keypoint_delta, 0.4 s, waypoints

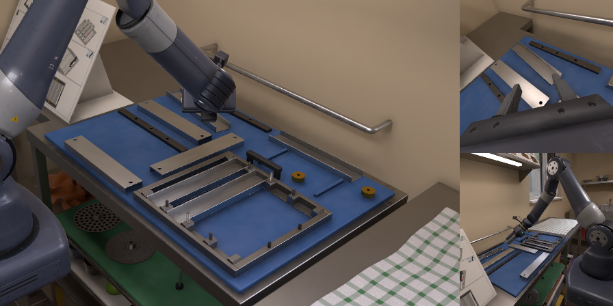R -24 598 1196, -7 58 81, 100 -1 9, 62. Base. Camera 694, 3 51 86, 100 -5 0

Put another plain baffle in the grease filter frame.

R525526647419494433392495509 B500500500
